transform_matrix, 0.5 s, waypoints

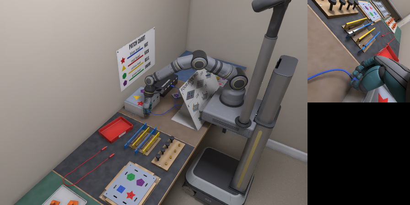R 492 282 49, 1 -26 -97, -4 96 -26, 12, tips 13 27 105, 21 51 105, 5 51 105. Base. Camera -159 1238 1093, 41 -64 -64, -84 -54 -1
matrix: -0.999 -0.040 0.010 0.492 -0.041 0.965 -0.261 0.282 0.000 -0.261 -0.965 0.049; gripper: 0.012; thumb: 0.013 0.027 0.105; index: 0.021 0.051 0.105; middle: 0.005 0.051 0.105
base: 0.000 0.000 0.000

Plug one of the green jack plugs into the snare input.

matrix: -1.000 0.002 -0.001 0.485 0.003 0.965 -0.262 0.275 0.001 -0.262 -0.965 0.097; gripper: 0.021; thumb: 0.013 0.022 0.105; index: 0.020 0.056 0.105; middle: 0.005 0.056 0.105
